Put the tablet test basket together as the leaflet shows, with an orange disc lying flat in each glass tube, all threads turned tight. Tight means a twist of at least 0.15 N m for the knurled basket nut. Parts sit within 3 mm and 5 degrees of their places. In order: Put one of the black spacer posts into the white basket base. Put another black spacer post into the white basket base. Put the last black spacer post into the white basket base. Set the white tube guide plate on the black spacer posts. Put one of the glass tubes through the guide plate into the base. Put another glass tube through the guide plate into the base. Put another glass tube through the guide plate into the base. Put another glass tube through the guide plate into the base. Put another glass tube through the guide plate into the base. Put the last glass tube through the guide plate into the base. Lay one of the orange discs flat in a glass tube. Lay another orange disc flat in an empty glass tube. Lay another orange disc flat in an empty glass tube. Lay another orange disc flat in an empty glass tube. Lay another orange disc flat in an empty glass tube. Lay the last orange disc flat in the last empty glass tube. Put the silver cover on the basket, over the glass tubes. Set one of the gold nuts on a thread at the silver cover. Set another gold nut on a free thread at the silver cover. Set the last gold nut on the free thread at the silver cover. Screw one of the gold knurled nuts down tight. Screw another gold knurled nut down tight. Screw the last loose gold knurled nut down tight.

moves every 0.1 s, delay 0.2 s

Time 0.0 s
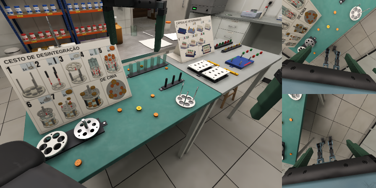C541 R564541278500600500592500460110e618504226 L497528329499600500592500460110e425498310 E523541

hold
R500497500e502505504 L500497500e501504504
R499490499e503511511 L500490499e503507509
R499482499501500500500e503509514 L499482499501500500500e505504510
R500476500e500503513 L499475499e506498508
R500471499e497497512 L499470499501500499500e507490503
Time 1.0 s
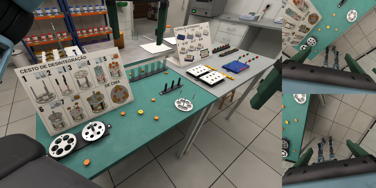C541 R566540283500600502592500460110e620519238 L499526333500600501592500460110e431509319 E523541

R500482500e495487497 L500482500e501481493
R500483500e495483494 L500483501e502481492
R500487501e495485493 L501487502499500501500e503484492
R501496502498500501500e495490493 L501497503498500501500e503489493
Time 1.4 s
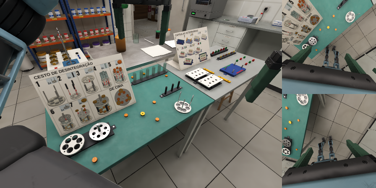C541 R569542289501600502592500460110e620525245 L501528339500600502592500460110e434511323 E523541

R501502503 L502503504
L501505503499500500500
hold
hold
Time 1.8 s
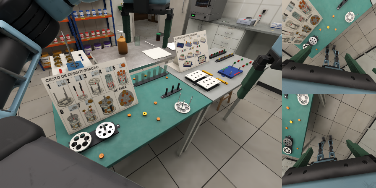C541 R572548297499600500592500460110e621527248 L505535347499600500592500460110e438512326 E523541

R500497499
B500499501
B502497504
B504494509
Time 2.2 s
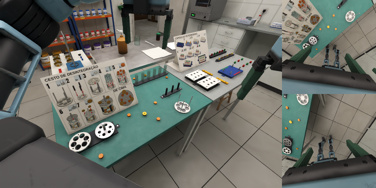C541 R572547296500600500592500460110e621527248 L504534347500600499592500460110e438513326 E523541

B507490515
B509486520
B512483525
B514480530
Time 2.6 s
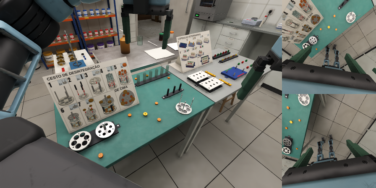C541 R572547296500600500592500460110e621527247 L504534347500600499592500460110e438513326 E523541

B516477535
B518474539
B520471543
B522469546
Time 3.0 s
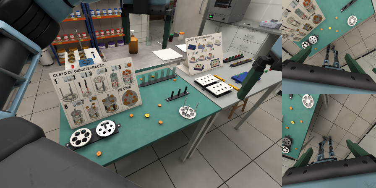C541 R572547296500600500592500460110e620527246 L504534347500600499592500460110e438513327 E523541

B523467549
B524466551
B525465553
B526464554
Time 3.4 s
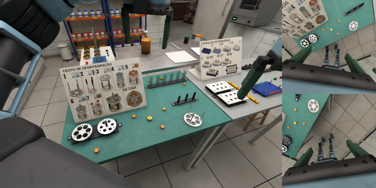C541 R572547296500600500592500460110e619527245 L504534347500600499592500460110e438513327 E523541

B526463556
B527463556
B527464555
B526464554
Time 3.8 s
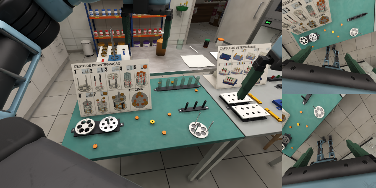C541 R572547296500600500592500460110e619527245 L504534347500600499592500460110e438513327 E523541

B525465553
B524466552
B523468549
B521469546
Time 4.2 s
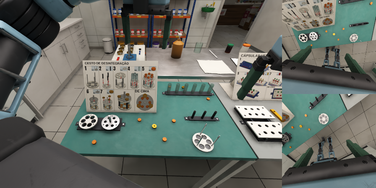C541 R572547296500600500592500460110e619527245 L504534347500600499592500460110e437513327 E523541

B519472542
B518474538
B516477534
B514480530
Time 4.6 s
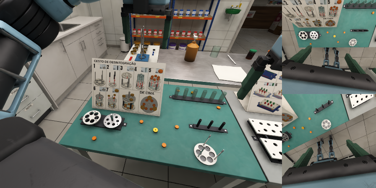C541 R572547296500600500592500460110e619527246 L504534347500600499592500460110e437513327 E523541

B511483525
B509487520
B507490515
B504494510
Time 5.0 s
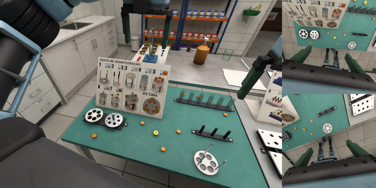C541 R572547296500600500592500460110e620527247 L504534347500600499592500460110e437513326 E523541

B502497504
hold
hold
hold
